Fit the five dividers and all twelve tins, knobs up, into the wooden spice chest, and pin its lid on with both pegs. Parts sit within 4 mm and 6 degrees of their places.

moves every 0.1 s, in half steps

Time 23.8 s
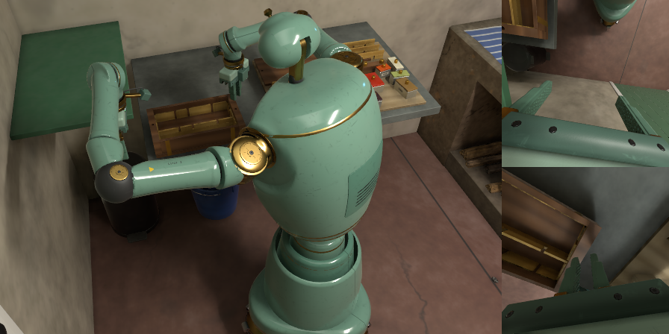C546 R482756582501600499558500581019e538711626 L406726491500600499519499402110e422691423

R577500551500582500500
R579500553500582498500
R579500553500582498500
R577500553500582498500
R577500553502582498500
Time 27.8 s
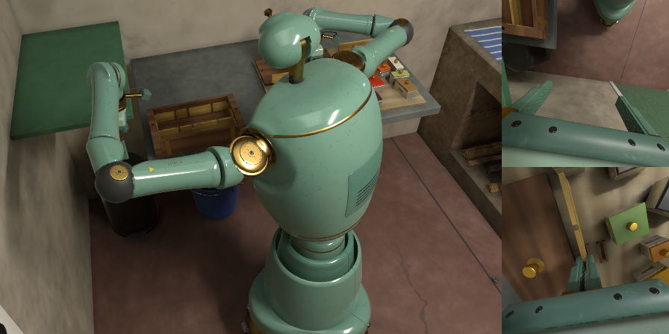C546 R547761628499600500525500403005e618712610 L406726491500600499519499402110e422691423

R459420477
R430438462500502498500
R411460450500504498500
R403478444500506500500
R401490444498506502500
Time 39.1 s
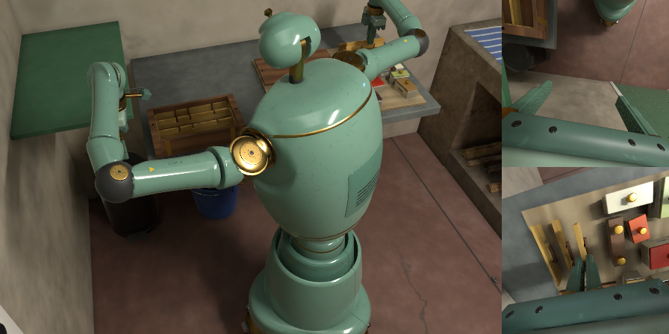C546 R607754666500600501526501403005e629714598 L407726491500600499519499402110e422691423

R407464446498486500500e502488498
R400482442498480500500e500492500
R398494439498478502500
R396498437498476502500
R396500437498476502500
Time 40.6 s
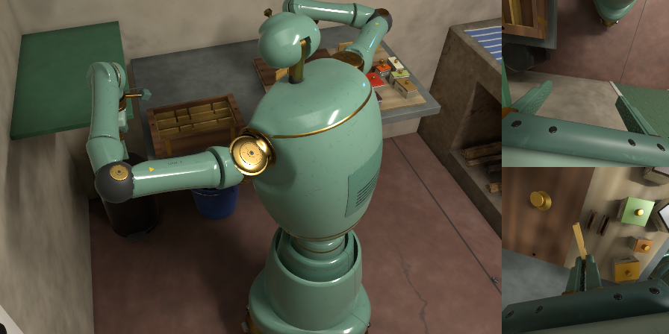C546 R528750620500600501576500435005e599708623 L406726491500600499519499402110e422691423

R398500437500476502500
R398498437500476502500
R396498437498476502500
R396498437498476502500
R396500437500476502500
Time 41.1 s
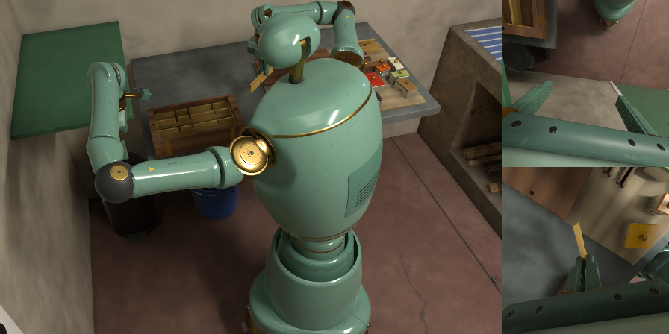C546 R502750605500600500588500452005e569705631 L406726491500600499519499402110e422691423

R396500435500474502500
R398500437500476502500
R398498437500476502500
R398498437500476502500
R398500437500476502500
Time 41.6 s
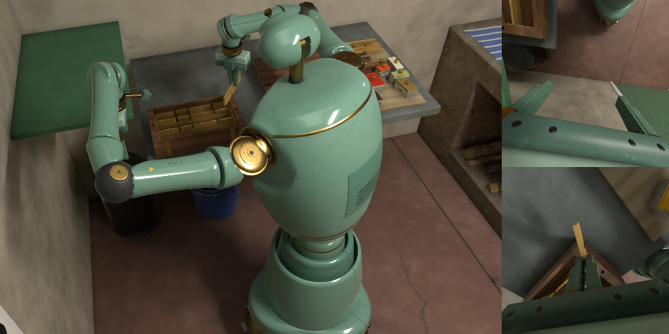C546 R475750588500600500596500473005e537704625 L406726491500600499519499402110e422691423

R398500437500476502500
R396500437500476502500e396514437
R398500437500476502500
R398502439500478502500
R398502439500480502500
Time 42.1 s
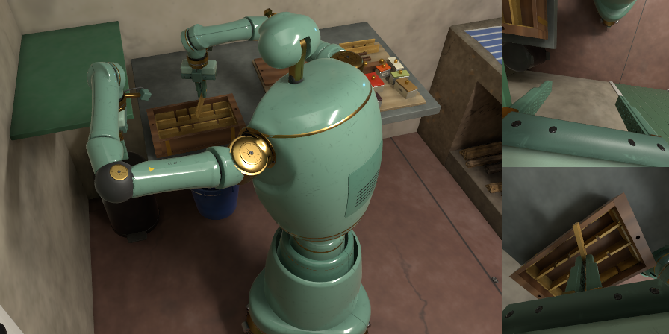C546 R449750573501600500600499494005e510706608 L406726491500600499519499402110e422691423

R407506442500484502500
R421510451
R446516467500496504500
R467518482
R486512495
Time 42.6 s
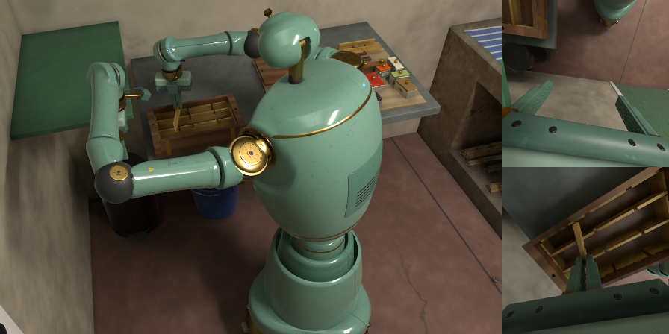C546 R431753562500600500600500502005e497709591 L406726491500600499519499402110e422691423

hold
hold
hold
R500506500502500500500
R500512500
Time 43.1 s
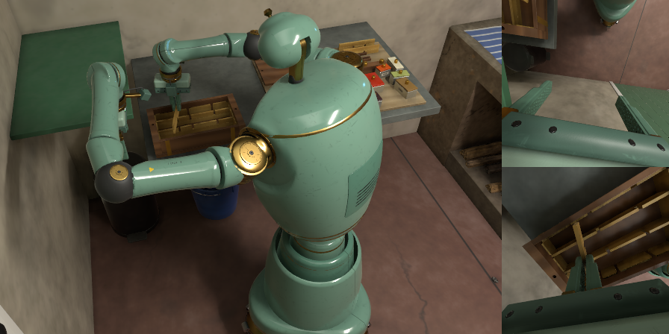C546 R430755562500600500600500502005e497710590 L406726491500600499519499402110e422691423

R500518500502494502500
R498520500500486502500
R498520500500476500500
R496516498500468500500
R496512498500468500500
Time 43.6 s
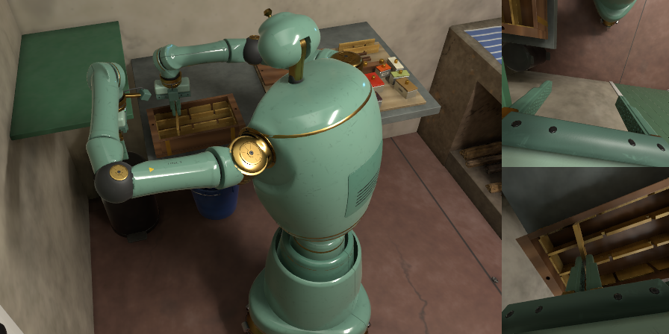C546 R429759562499600500598501520005e496714590 L406726491500600499519499402110e422691423

R498508498500476500500
R498502500500486500500
hold
hold
hold
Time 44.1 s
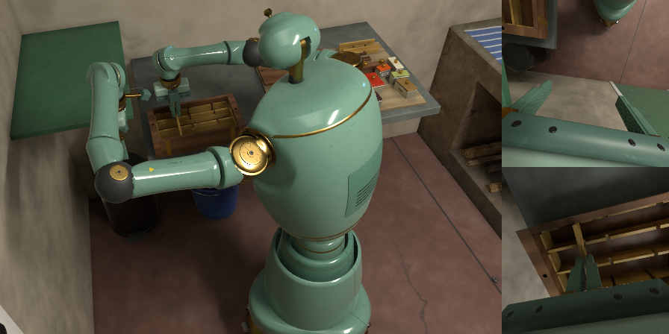C546 R429760562499600500596500529005e496716589 L406726491500600499519499402110e422691423

R502512498
R504528498
R502536498
R502538498
R502534498
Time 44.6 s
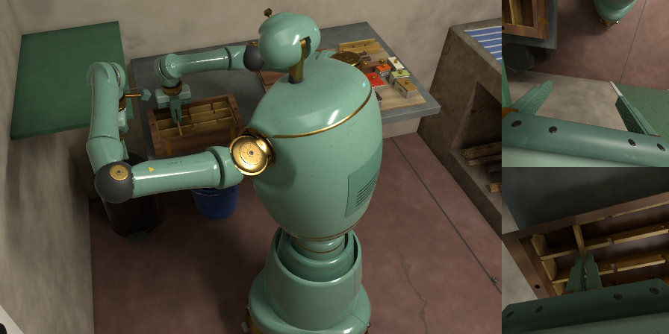C546 R429768562499600500596500529005e496720589 L406726491500600499519499402110e422691423

R502528498
R502516498
R502506498500500500514
R502506498500500500511
hold
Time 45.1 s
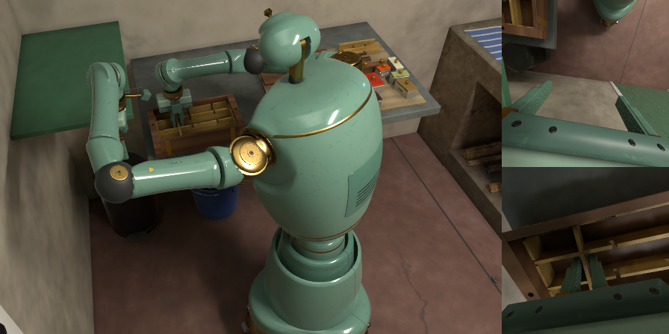C546 R429771561499600500596501529016e497723589 L406726491500600499519499402110e422691423

R500498500
R500494500
R500476500
R502458500
R508442504
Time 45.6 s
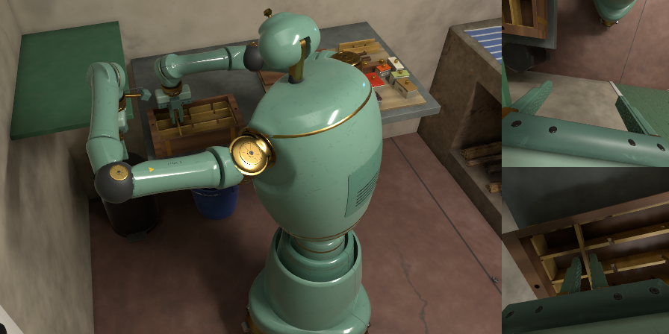C546 R429766562499600500596501529016e497720589 L406726491500600499519499402110e422691423

R519440511
R546450529500502500500
R573466547500506500500
R592480560500512500500
R596490562500516498503
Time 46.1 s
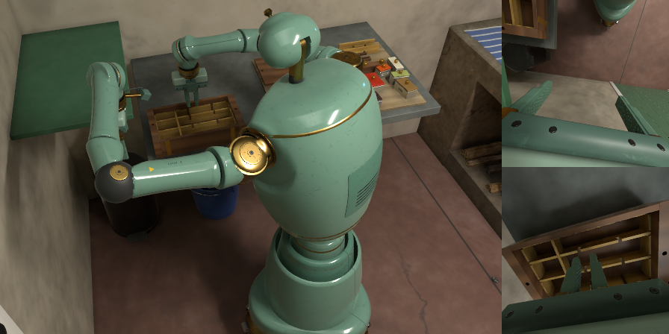C546 R445756572498600501597502524016e507714604 L406726491500600499519499402110e422691423

R598496564498522498500e585496580
R600498564498526498500e592498574
R602500565500528498500e596494566
R602502565500528496500e600492558
R600500564500528496500e605492551
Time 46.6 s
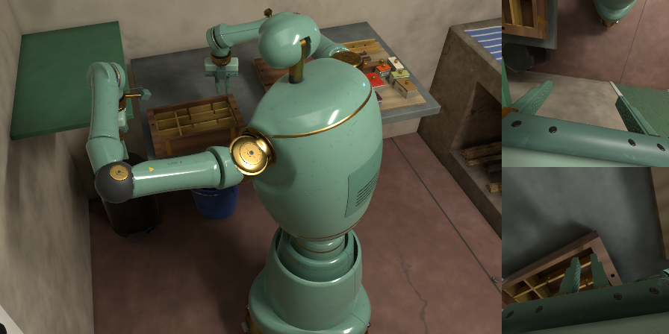C546 R470756588498600501600502501019e531713623 L406726491500600499519499402110e422691423

R600500564498530498500
R602500565500530498500
R602500565500528498500
R600500562500528498500
R600500564498528498500
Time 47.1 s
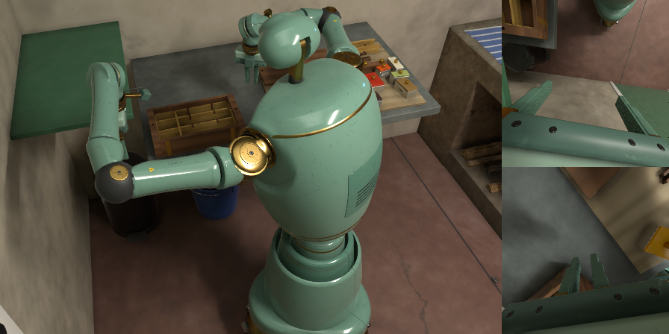C546 R496756605498600501597502475019e560711631 L406726491500600499519499402110e422691423

R602500565498528498500
R600500564500528498500
R602500565500530498500
R602500565500530498500
R602500565500528498500
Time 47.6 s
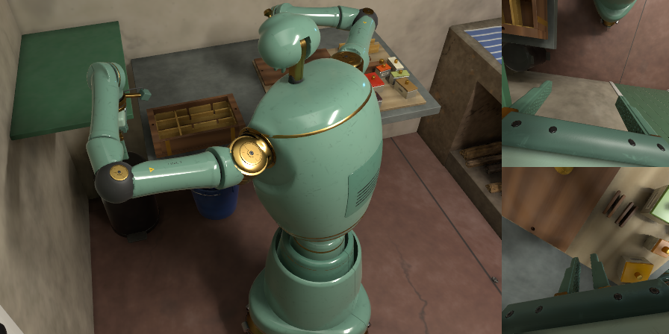C546 R521756622499600500587501452019e591710627 L406726491500600499519499402110e422691423

R600500564500528498500
R600500564500528498500
R602500565500530498500
R602500565500530498500
R600500564502528498500
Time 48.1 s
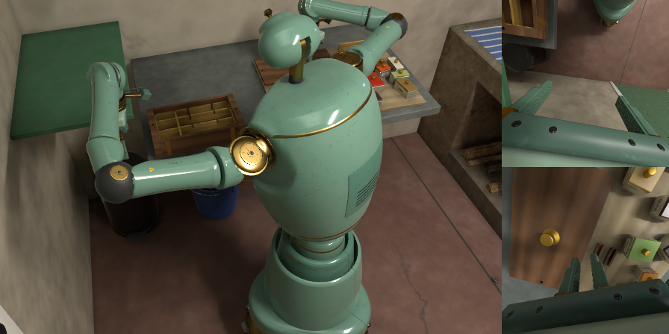C546 R547756638499600500572500431019e613709614 L406726491500600499519499402110e422691423

R598500564502526498500
R598500562500528498500
R600498562500528500500e534500466
R600498562500528500500e526506474
R600500564502528498500
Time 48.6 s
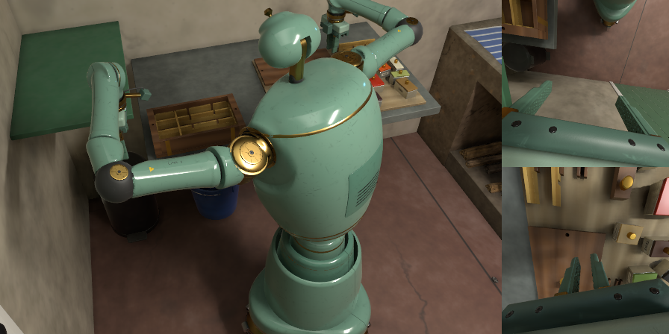C546 R572756655499600500553500415019e624708605 L407726491500600499519499402110e422691423

R598502562502528498500
R598500564502528498500
R598498564500528500500
R598500562500526500500
R594504562502522498500e487508513
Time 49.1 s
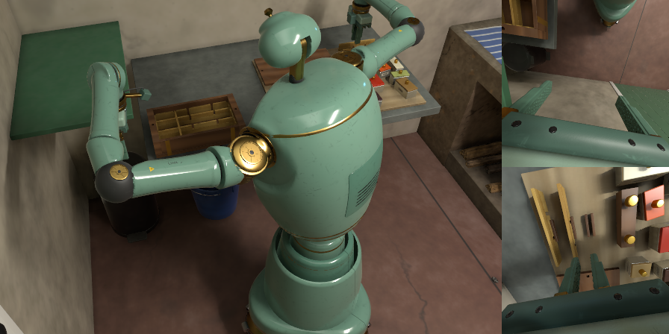C546 R598756671499600499531500405019e624707604 L406726491500600499519499402110e422691423

R589508558502516498500
R575510551502510498500
R552516535
R527518520
R510512507
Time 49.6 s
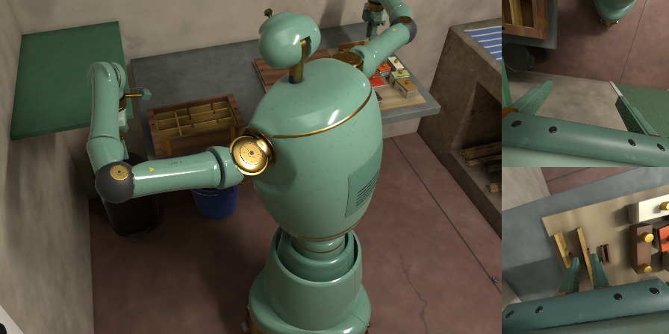C546 R612760681500600500525500403019e620709609 L406726491500600499519499402110e422691423

R502504502
hold
hold
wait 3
R498498500
hold
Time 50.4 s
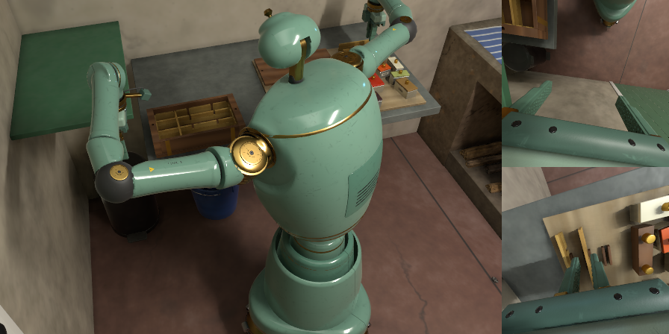C546 R612760681500600500525500403019e620709609 L406726491500600499519499402110e422691423

hold
hold
R502514500
R502528500
R502540498
R500546498
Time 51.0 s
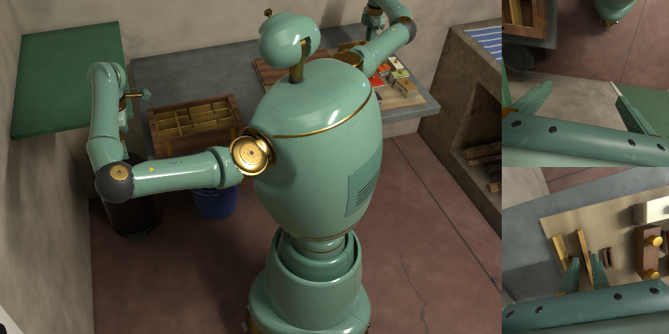C546 R612765681501600500525500403019e620709609 L406726491500600499519499402110e422691423

R500540500
R500526500
R502512500
hold
hold
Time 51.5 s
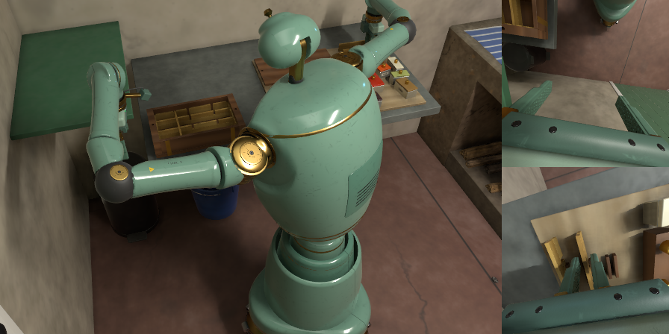C546 R612772681501600500525500403019e619710609 L406726491500600499519499402110e422691423

R500498500500500502481
hold
hold
hold
hold
hold
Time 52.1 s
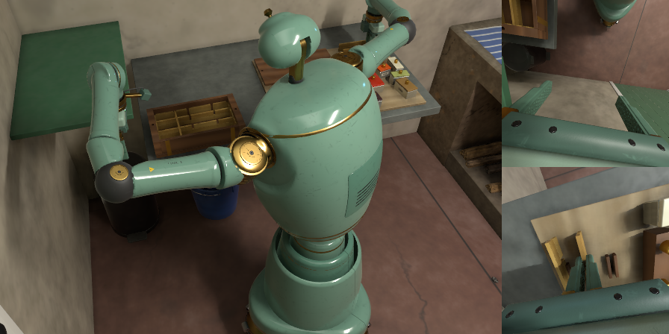C546 R612772681500600500525500403005e619710609 L406726491500600499519499402110e422691423

R500478498
R498454498
R492428494
R483414485
R460422465500504498500e517496483
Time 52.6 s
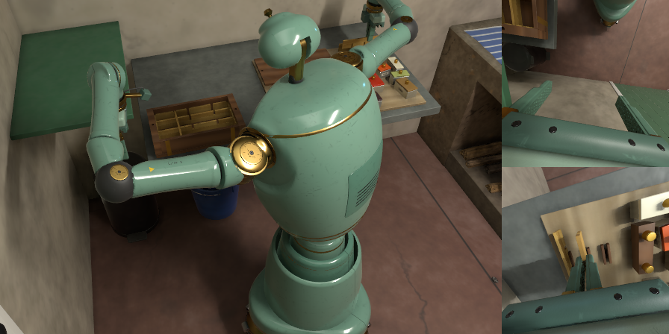C546 R610758680500600501525501403005e621708608 L406726491500600499519499402110e422691423

R433440448500508500500e521498479
R416464435498512500500
R408482428496516500500
R406494428498520502500
R404498428498522502500
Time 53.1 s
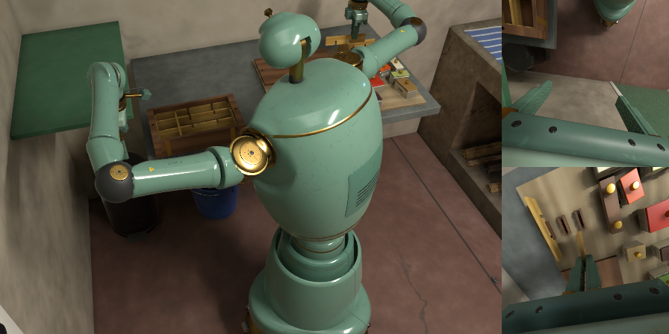C546 R590749664501600502514501401005e626706602 L406726491500600499519499402110e422691423

R405500426498524502500e502494496
R403500424498524502500e494498508
R403500426498522502500
R404500428498522502500
R405502426498522502500
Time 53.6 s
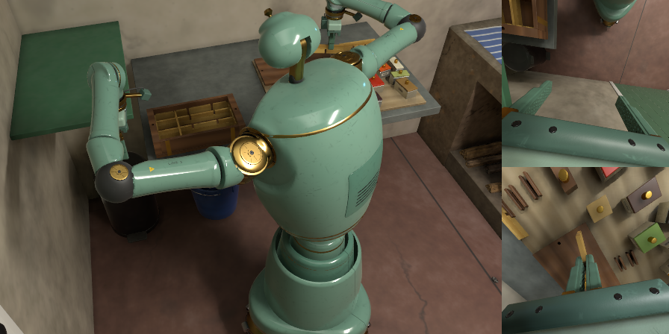C546 R565749646501600501493502400005e624704604 L407726491500600499519499402110e422691423

R405500426498522502500
R405500426498524502500
R405500426498524502500
R405502426498522500500
R405502426498522500500
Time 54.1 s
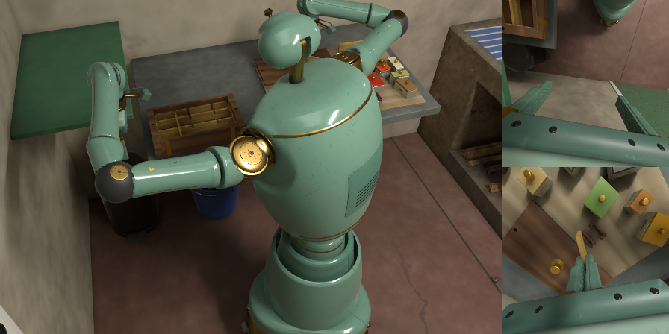C546 R541749627500600501473501404005e611707616 L407726491500600499519499402110e422691423

R405500426498522502500e402534558
R405498426498524502500e397524552
R405498426500524502500e383514545
R405500426500524500500e377512538
R405500426498522502500
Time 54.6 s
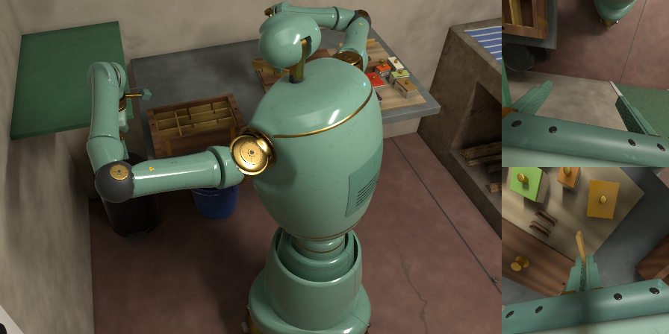C546 R516749608501600501453501412005e582713629 L407726491500600499519499402110e422691423

R406500428498522502500
R407498426498524502500
R406498428500524502500
R405500426500524502500e377492484
R406500428498522502500e381494474
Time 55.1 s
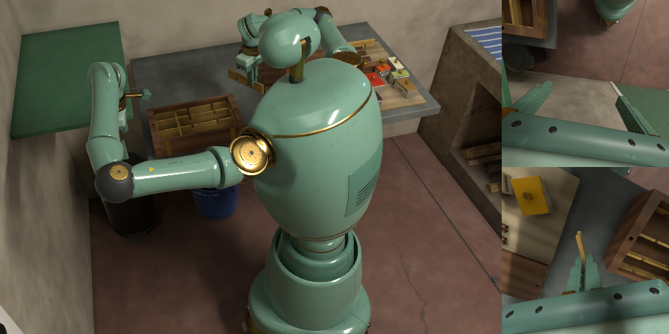C546 R492749589501600501436501423005e549710629 L406726491500600499519499402110e422691423

R407500426498522502500e386492465
R406500428498522502500e392490457
R406498428500524504500e399490450
R406500428500524502500e403492442
R406500430498522502500e410492436
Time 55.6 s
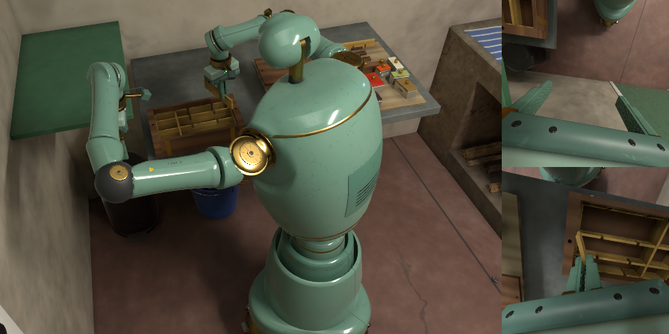C546 R468749570501600501422501437005e521707617 L406726491500600499519499402110e422691423

R406504428498518502500e414496428
R412508434500514504500e426504429
R425510443500508504500e438508434
R448516461e461516455
R471520480
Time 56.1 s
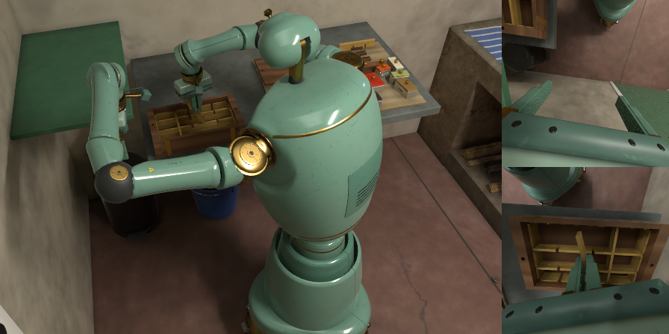C546 R448752555501600500416501445005e503707600 L406726491500600499519499402110e422691423

R488514495
hold
hold
R500498500500502500500
hold
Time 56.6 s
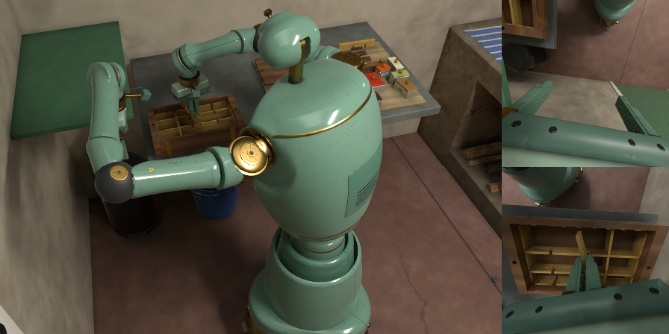C546 R446754554500600500416500446005e502709599 L406726491500600499519499402110e422691423

hold
R502500500
hold
R502504500
R502510500500498500500
R502516498500502500500
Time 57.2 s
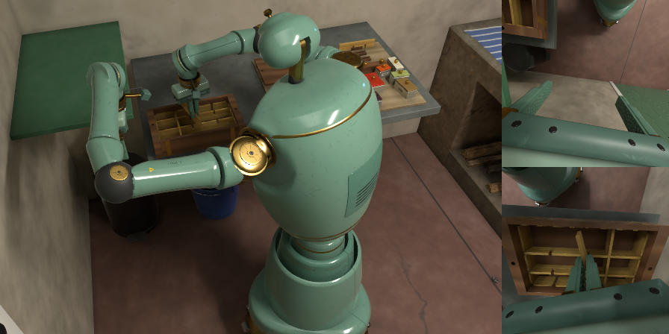C546 R446755554500600500416500446005e502710599 L406726491500600499519499402110e422691423

R500520498500508500500
R496520498500518500500
R494518496500530500500
R492512496500532500500
R494508496500528500500
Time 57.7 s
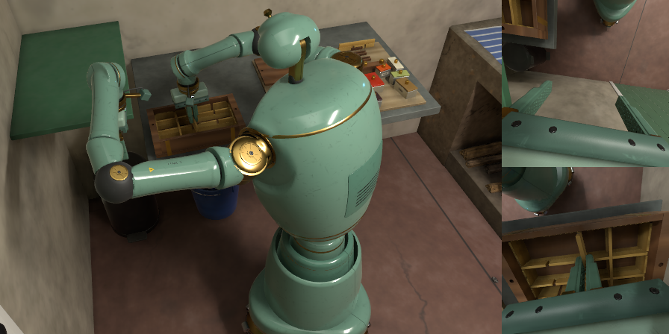C546 R445760553501600500407501464005e501711598 L406726491500600499519499402110e422691423

R496504498500520500500
hold
R500498500
hold
R500498500502500500500
hold
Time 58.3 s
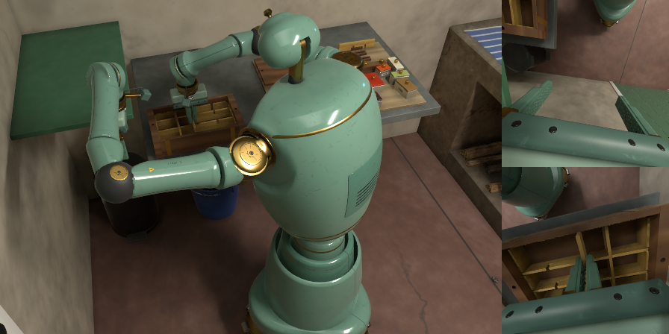C546 R444760553501600500404501471005e501710598 L406726491500600499519499402110e422691423

hold
R502512500e504518502
R502526500500502502500
R502536500
R502538500
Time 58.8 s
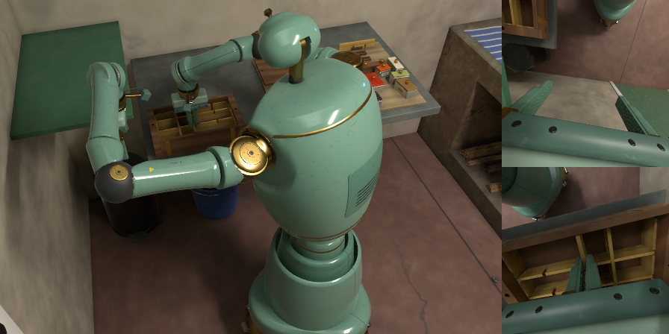C546 R444766553500600500404500471005e501714598 L406726491500600499519499402110e422691423

R502534500
R502528500
R500516500
R500506500500500500514
R502502500500500500511
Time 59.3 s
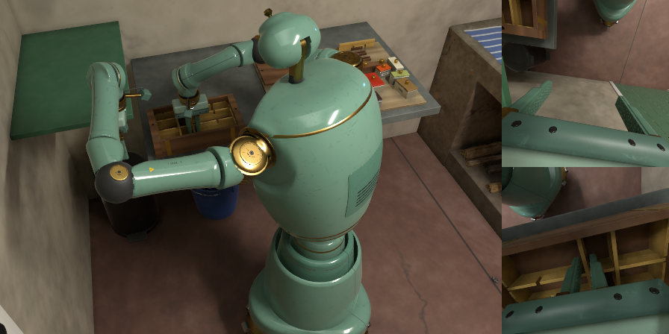C546 R444771553500600500404500471019e501718597 L406726491500600499519499402110e422691423

hold
hold
R500494500
R500478500
R502458500
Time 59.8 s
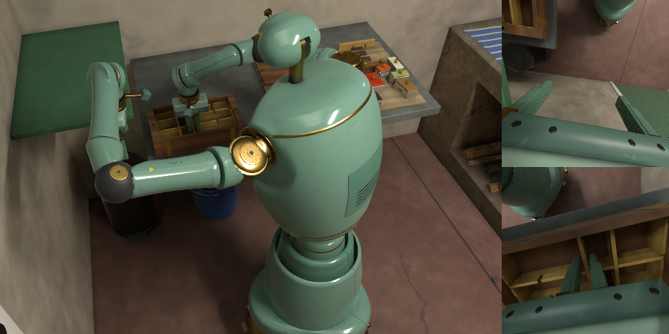C546 R444768553500600500404500471016e502717598 L406726491500600499519499402110e422691423

R508444504
R517442513
R540454535500498500500e530472540
R565466554500496498500e552484561
R582482569500490498500e570494573
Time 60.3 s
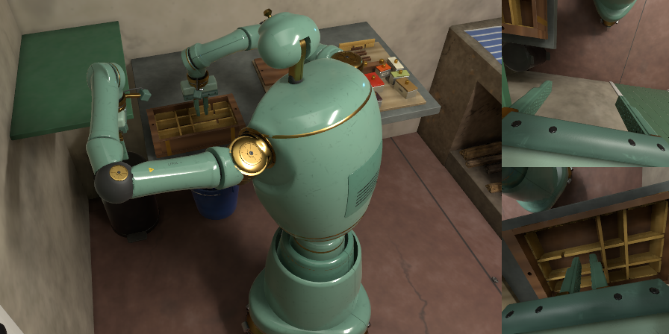C546 R454757561500600500405500469016e508709606 L406726491500600499519499402110e422691423

R588490572500484498503e582500573
R588496574500478498500e586508568
R590500574500474498500e592512562
R589502576500474498500e599514556
R589500576500474498500e603514549
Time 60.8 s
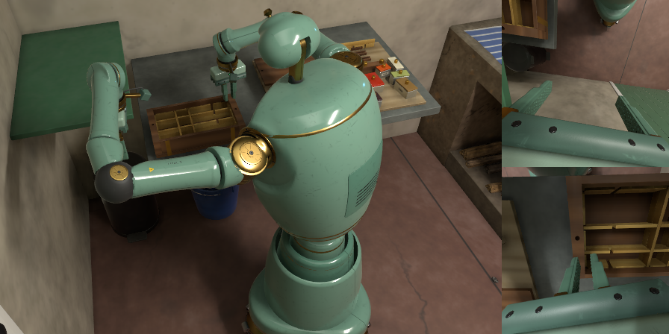C546 R476756581499600500413499450019e531711623 L406726491500600499519499402110e422691423

R588500574500472498500e604514539
R590500574502472498500e610514531
R590502574502474498500
R589502576500472498500
R590502574500472498500
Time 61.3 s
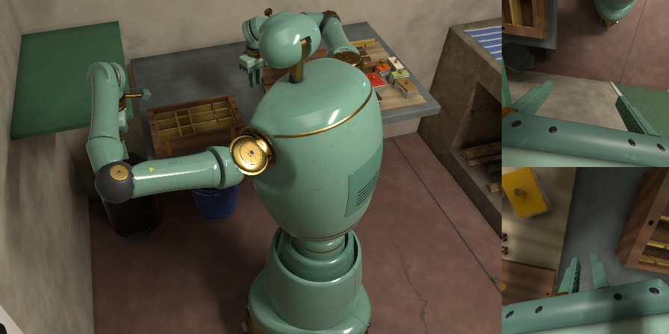C546 R499756600499600500428499431019e560715631 L406726491500600499519499402110e422691423

R588500574500474498500
R589500576502474498500
R589500576502472498500
R591500576500472498500
R592500574500472498500
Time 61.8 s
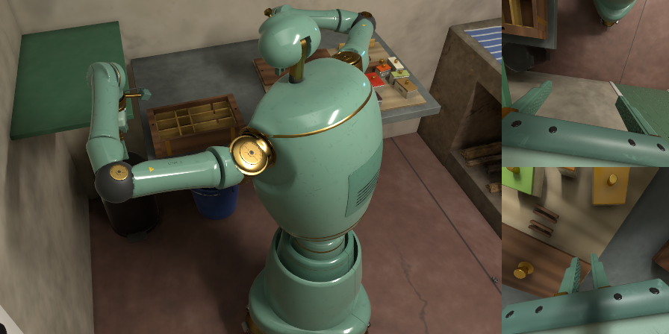C546 R521756619499600500447499415019e590714627 L406726491500600499519499402110e422691423

R590500574500474498500
R588500574502474498500
R588500574502474498500
R588498574500474498500
R588498574500472500500
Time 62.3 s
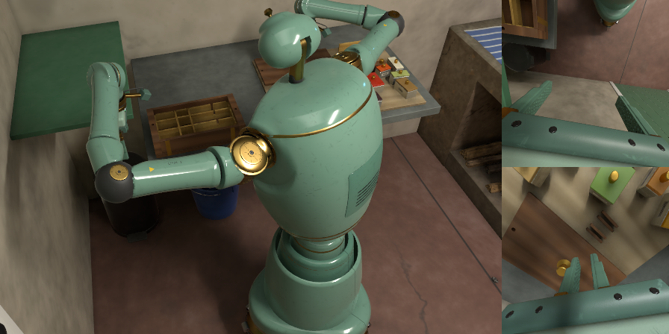C546 R544756638500600499468499405019e611708616 L406726491500600499519499402110e422691423

R588500572500472500500
R588500572502474500500
R586498572502474498500
R588498574502472498500
R588500574500472500500e511504491
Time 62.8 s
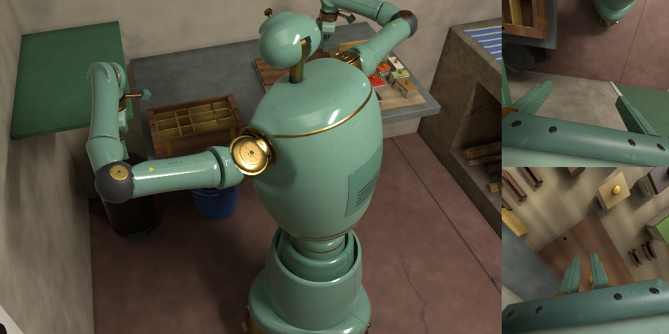C546 R566756657500600500492500400019e619703609 L406726491500600499519499402110e422691423

R588500574500474500500
R588500574502474500500
R586500572502472498500
R584500571502474498500
R586500574502476498500
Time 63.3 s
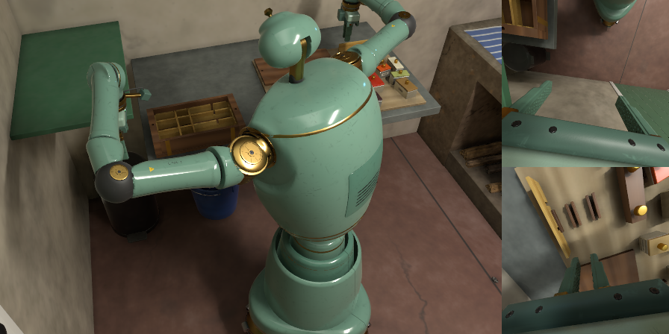C546 R589756677499600499515499401019e619705610 L406726491500600499519499402110e422691423

R586502574502478500500
R576508567502484500500
R563512556502492498500
R542516539502496498500
R523518519
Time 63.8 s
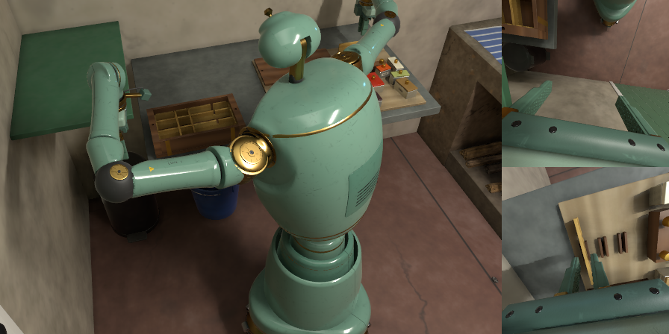C546 R605759690499600499525500403019e608709618 L406726491500600499519499402110e422691423

R507512508
hold
hold
R500500500500500498500
hold
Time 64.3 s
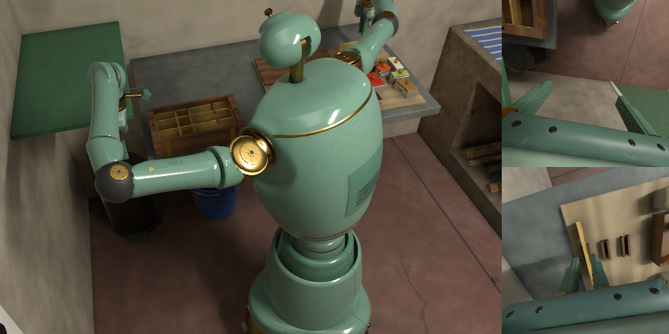C546 R606760691500600500525500403019e607709619 L406726491500600499519499402110e422691423

hold
R500512500
R500526500
R500540500
R500544500502500500500
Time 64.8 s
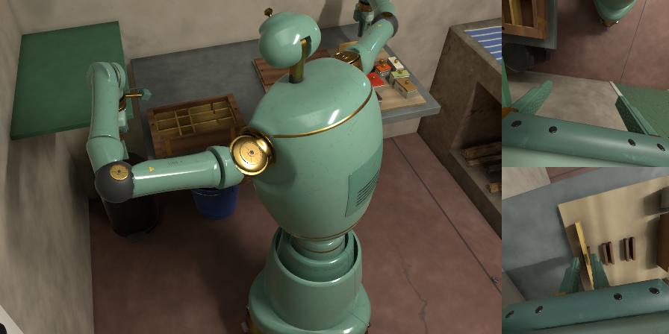C546 R606767691500600500525500403019e607710619 L406726491500600499519499402110e422691423

R500538500
R502526498
R502512498
hold
R500498500
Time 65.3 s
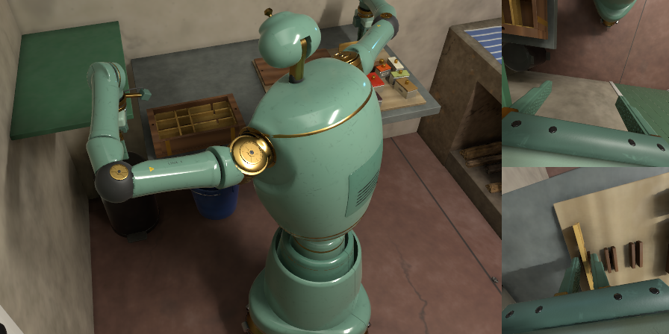C546 R606772691500600500525500403019e607711619 L406726491500600499519499402110e422691423

R500498500500500502481
hold
hold
hold
hold
hold
